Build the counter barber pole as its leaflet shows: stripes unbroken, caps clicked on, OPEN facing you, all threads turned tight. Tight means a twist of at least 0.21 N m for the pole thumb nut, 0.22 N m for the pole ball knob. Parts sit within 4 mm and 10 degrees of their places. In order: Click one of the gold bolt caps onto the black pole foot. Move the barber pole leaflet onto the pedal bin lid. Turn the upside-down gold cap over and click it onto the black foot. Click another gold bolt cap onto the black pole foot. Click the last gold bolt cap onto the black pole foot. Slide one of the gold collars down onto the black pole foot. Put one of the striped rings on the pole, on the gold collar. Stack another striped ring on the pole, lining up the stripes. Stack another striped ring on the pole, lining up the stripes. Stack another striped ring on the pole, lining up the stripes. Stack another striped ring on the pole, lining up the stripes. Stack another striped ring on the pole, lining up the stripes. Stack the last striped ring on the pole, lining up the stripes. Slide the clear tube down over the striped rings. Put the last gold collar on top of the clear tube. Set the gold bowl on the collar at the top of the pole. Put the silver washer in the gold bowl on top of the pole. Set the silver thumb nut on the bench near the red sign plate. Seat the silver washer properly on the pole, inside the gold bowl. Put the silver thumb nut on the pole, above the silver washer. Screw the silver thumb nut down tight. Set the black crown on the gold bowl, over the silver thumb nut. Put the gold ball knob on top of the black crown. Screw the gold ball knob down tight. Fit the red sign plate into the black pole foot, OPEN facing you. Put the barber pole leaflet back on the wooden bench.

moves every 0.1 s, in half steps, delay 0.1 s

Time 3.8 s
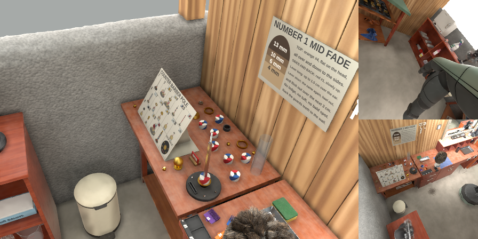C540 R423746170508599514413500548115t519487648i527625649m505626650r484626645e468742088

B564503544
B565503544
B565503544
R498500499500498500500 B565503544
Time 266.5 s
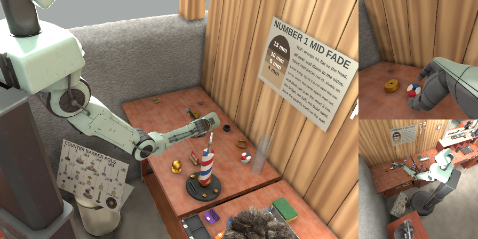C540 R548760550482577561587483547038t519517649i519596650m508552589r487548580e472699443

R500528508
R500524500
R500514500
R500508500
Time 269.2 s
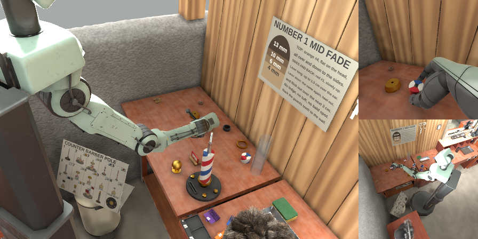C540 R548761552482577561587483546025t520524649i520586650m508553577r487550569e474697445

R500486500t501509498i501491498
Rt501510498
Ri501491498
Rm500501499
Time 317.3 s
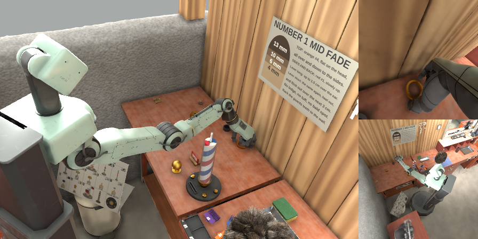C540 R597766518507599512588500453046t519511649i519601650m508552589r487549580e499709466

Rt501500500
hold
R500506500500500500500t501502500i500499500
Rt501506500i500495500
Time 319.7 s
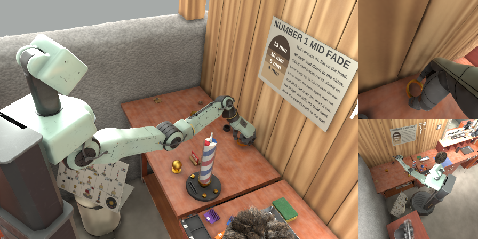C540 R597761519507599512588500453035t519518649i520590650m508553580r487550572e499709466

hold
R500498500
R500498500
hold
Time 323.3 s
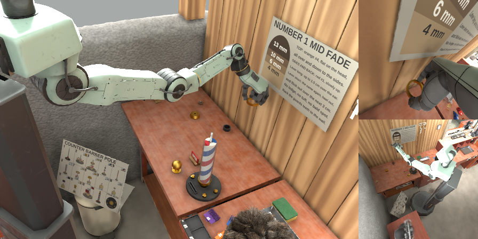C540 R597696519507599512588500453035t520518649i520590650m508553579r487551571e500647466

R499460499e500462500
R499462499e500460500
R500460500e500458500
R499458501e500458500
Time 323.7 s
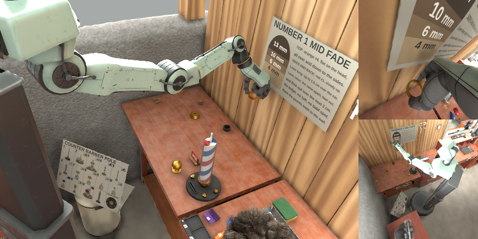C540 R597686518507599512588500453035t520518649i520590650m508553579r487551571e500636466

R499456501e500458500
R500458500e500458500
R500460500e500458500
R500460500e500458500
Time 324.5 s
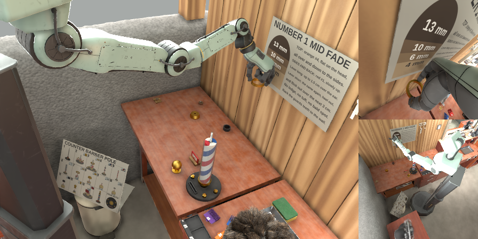C540 R597670519507599512588500453035t520518649i520590650m508553579r487551571e500620466

R500488500e500486500
R500494500
hold
hold
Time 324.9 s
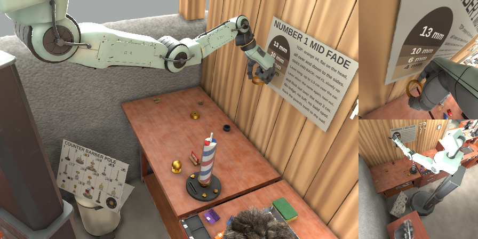C540 R597668519507599512588500453035t520518649i520590650m508553579r487551571e500617466

hold
R493496484500502500500
R488498467
R480502453
R472500444
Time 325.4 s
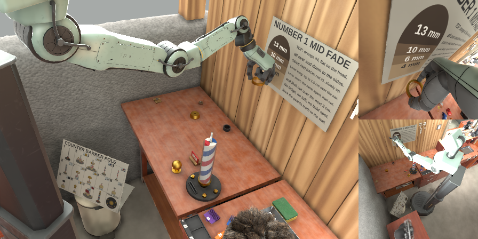C540 R596668514507599512588500452035t520518649i520590650m508553579r487551571e497626462

R468500439
R463500436
R456500435
R453500435
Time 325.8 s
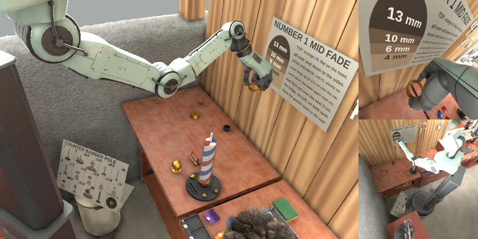C540 R588668501507599513588500452035t520518649i520590650m508553579r487551571e490642453

R447500429499498501500
R440500424499496501500
R432502421499496501500
R425502417499494501500
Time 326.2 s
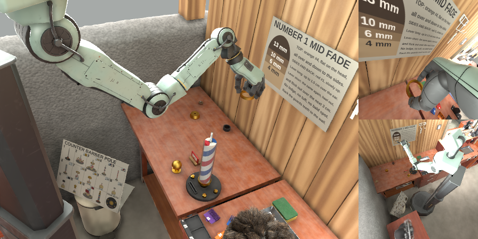C540 R576667485508599513589499454035t520518649i520590650m508553579r487551571e480655442

R420502414500494503500
R414502408500494503500
R410506403497494503500
R408514408
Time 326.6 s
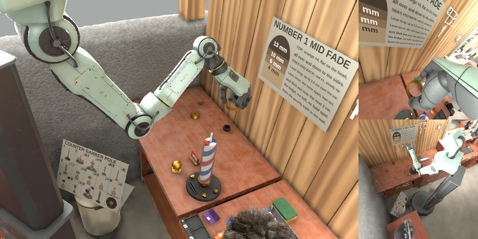C540 R557668465507599514591499458035t520518649i520590650m508553579r487551571e465667428

R415524418
R442552447499502501500
R471576478499504501500
R489586494
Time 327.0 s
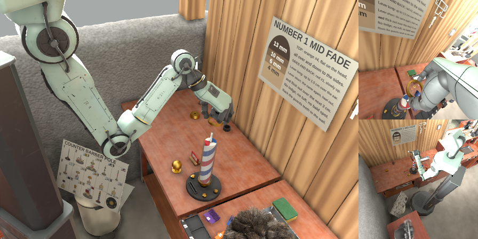C540 R542676451507599513591499458035t520518649i520590650m508553579r487551571e449674417

R499578499
R501558499
R499536499
R499516499
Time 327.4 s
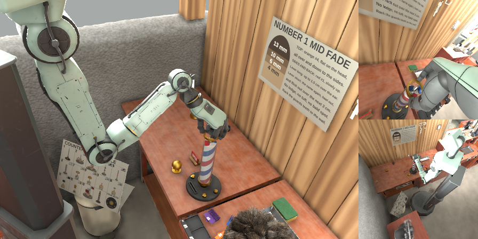C540 R541691450506599512590500457035t520518649i520590650m508553579r487551571e443675413

hold
hold
R497500503496500493500
R494502503492500486500
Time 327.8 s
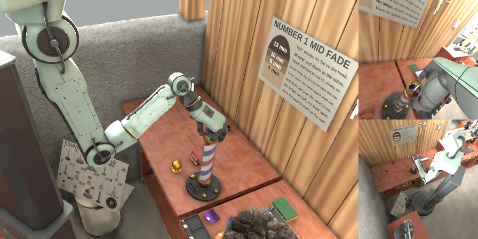C540 R541692450507599512590499457035t520518649i520590650m508553579r487551571e441676413

R490502504491500478500
R490504504489500477500
R493506504491500478500
R494508503493500484500
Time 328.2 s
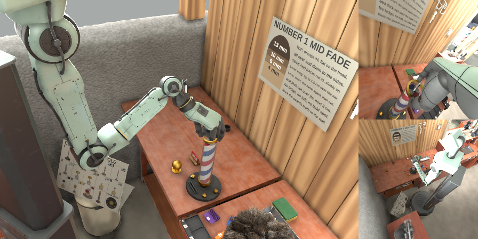C540 R540693451522597504589482458035t520518649i520590650m508553579r487551571e434676409

R499510501
R501510499
R504508496501500501500
R506504497503500506500
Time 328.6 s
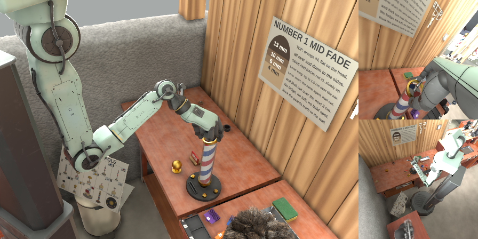C540 R540695451527596503588477458035t520518649i520590650m508553579r487551571e432676408

R509502497507500513500
R509502497509500519500
R507506496511500523500
R507506496511500523500
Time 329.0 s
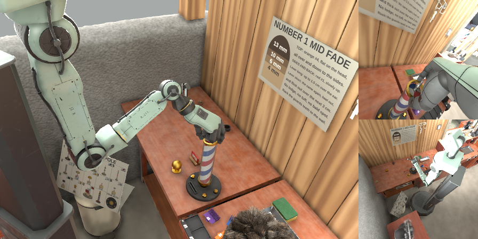C540 R541696450516598508590489457035t520518649i520590650m508553579r487551571e438676411

R503508497507500516500
R500510500504500507500
R499508501501500504500
hold
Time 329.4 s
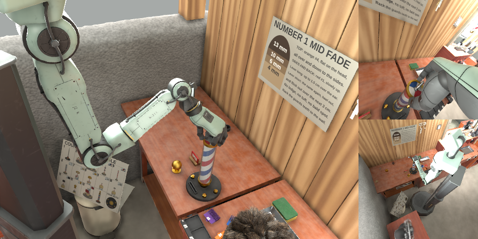C540 R542698450506599513590500457035t520518649i520590650m508553579r487551571e441676412

R500500500
hold
Rt500504500i500496500
Rt500501500i500499500
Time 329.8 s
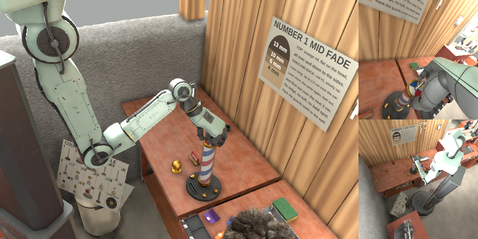C540 R542698450505599513590500457035t520518649i519591650m508553579r487551571e441676412

Rt500499500i500501500
hold
Rt500499500i500501500
Rt500499500i500501500
Rt500497500i500503500
Rt500495500i500507500m500500503r500499503
Rt500496500m500499506r500498505
Rt500498500m500500507r500499506
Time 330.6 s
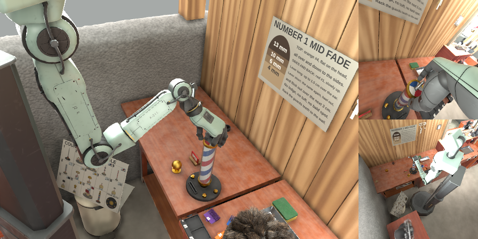C540 R542698450505599513590500457041t520514649i519596650m508553580r487550571e441676412

R500498500m500500506r500499505
R501486504m500500504r500499504
R504470510
R508452520500498500500t500501500m500500501r500500501
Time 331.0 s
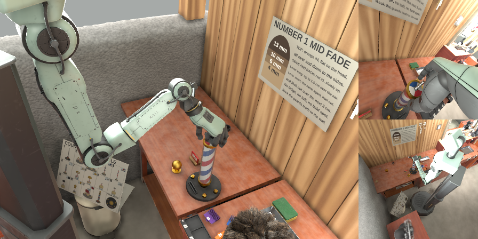C540 R542696451506599513590500457045t520512649i519599650m508552588r487548579e442675413

R509442533m500500501
R502452558501492499500
R496472583504486499500t500499500i500502500
R491488604504482499500
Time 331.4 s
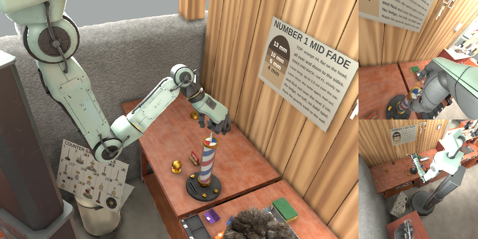C540 R543686461506599514592500461044t520512649i519600650m508552589r487548579e449674420

R490494619506480497500
R490500624507480499500
R491506626507480499500
R493508627507480499500
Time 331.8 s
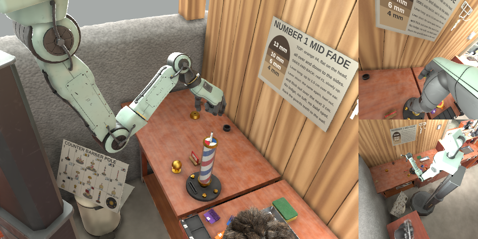C540 R541685487505598518597500475046t520512649i519601650m508552590r487548579e453671429

R493508627507480499500
R493508627507480499500
R493508627507480499500
R496508627508480500500
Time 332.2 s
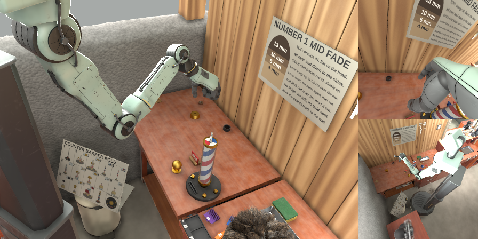C540 R539687515502598522599500490046t520512649i519601650m508552590r487548579e458665442

R496510627508480500500
R494510626507480499500
R493508624507480499500
R493506621508482500500
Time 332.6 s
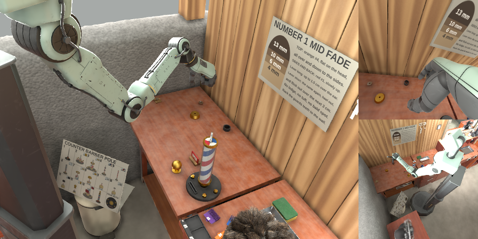C540 R537689543498597526600501505046t520512649i519601650m508552590r487548579e463656456

R495504612508484500500
R495504592507486499500
R498502571507488499500
R498502548506492500500
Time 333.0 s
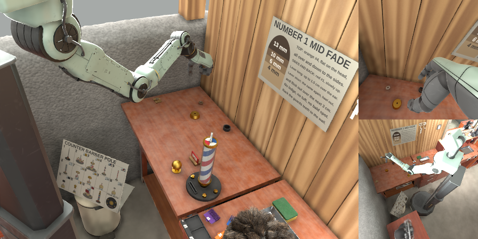C540 R536690566494596529599501517046t520512649i519601650m508552590r487548579e466646468

R499500528503496500500
R501500513
hold
hold
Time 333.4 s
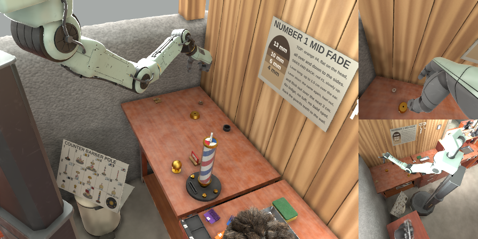C540 R535690572493595530598501520046t520512649i519601650m508552590r487548579e467643471

hold
hold
hold
R500504500
R500512500e499514499
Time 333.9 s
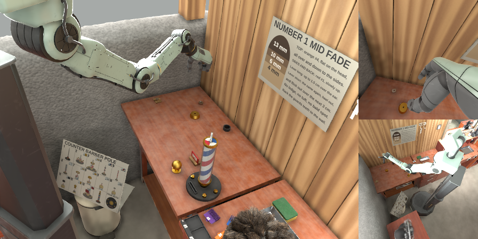C540 R535690572494595530598500520046t520512649i519601650m508552590r487548579e467643470

R500522500e499526499
R500530500e499532499
R500536500e499536499
R500546500e499542499
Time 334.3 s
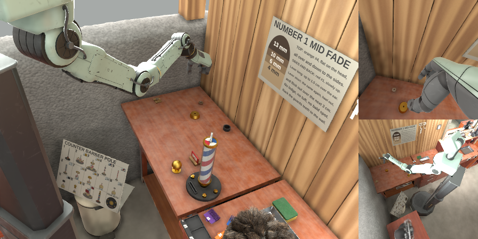C540 R535696572494595530598500520046t520512649i519601650m508552590r487548579e467650470

R500552500e499546499
R500550500e499546499
R500546500e499544499
R500544500e499542499
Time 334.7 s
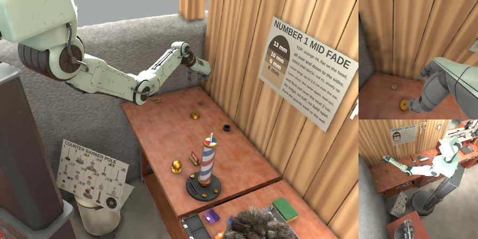C540 R535707572493595530598500520046t520512649i519601650m508552590r487548579e467660470

R500542500e499542499
R500540500e499542499
R500542500e499542499
R500540500e499542499
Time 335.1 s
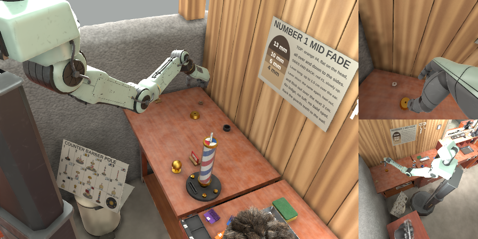C540 R535717572494595530598500520046t520512649i519601650m508552590r487548579e467669470

R500540500e499542499
R500540500e500542500
R500542500e500542500
R500542500e499542499
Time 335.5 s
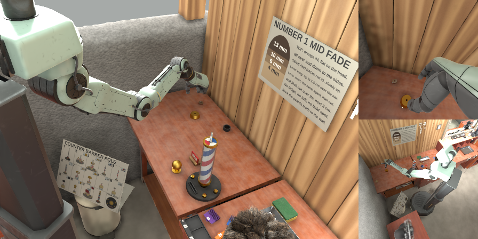C540 R535726572494595530598500520046t520512649i519601650m508552590r487548579e467678470

R500540500e499542499
R500540500e499542499
R500540500e500542500
R500544500e499542499
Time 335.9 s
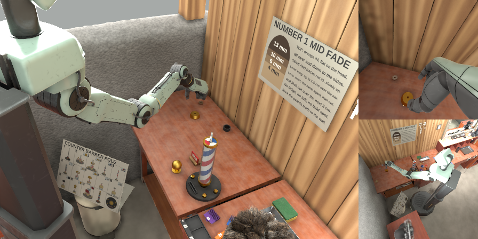C540 R535734572494595530598500520046t520512649i519601650m508552590r487548579e467685470

R500542500e499542499
R500542500e499542499
R500540500e500542500
R500540500e499542499
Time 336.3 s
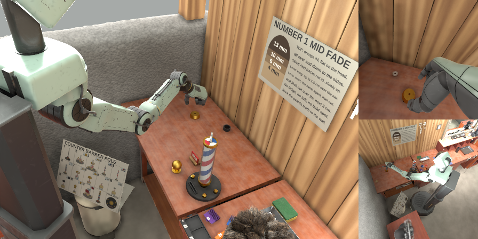C540 R535745572494595530598500520046t520512649i519601650m508552590r487548579e467697470

R500540500e499542499
R500540500e499542499
R500536500e500542500
R500530500e500542500
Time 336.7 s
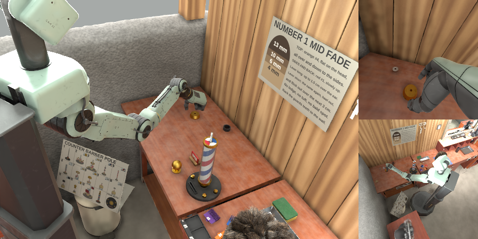C540 R535754572494595530598500520046t520512649i519601650m508552590r487548579e467706470

R500520500e500530500
R500512500
R500504500
hold
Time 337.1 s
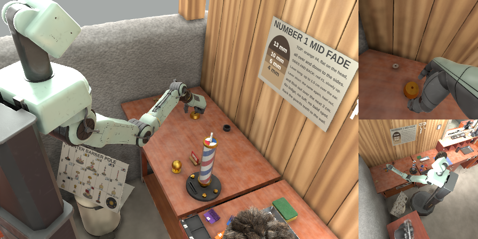C540 R535757572494595530598500520046t520512649i519601650m508552590r487548579e467710470

hold
R504512507500498500500
R509524513
R512532516
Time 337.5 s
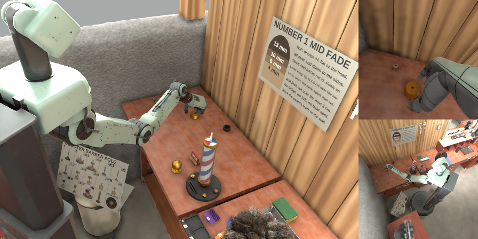C540 R536758573493595530598500520046t520512649i519601650m508552590r487548579e467710471

R509536513501500499500
R505528509
R501520501
R500510500
